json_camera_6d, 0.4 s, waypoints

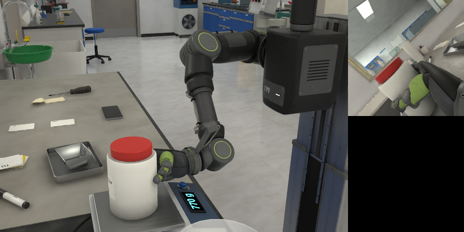R -77 119 756, -45 32 -83, -89 -16 43, 83, tips 17 0 112, 24 108 104, 6 109 111, -11 108 106, -30 101 89. Camera 533, -1 -94 -35
{"arm": {"position": [-0.077, 0.119, 0.756], "rotation": [-0.004, -0.933, -0.359, -0.891, -0.160, 0.426], "gripper": 0.083, "thumb": [0.017, 0.000, 0.112], "index": [0.024, 0.108, 0.104], "middle": [0.006, 0.109, 0.111], "ring": [-0.011, 0.108, 0.106], "little": [-0.030, 0.101, 0.089]}}

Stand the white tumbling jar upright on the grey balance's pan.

{"arm": {"position": [-0.078, 0.116, 0.756], "rotation": [-0.013, -0.934, -0.357, -0.891, -0.151, 0.428], "gripper": 0.078, "thumb": [0.019, 0.043, 0.106], "index": [0.024, 0.098, 0.107], "middle": [0.007, 0.092, 0.114], "ring": [-0.012, 0.101, 0.109], "little": [-0.029, 0.097, 0.090]}}
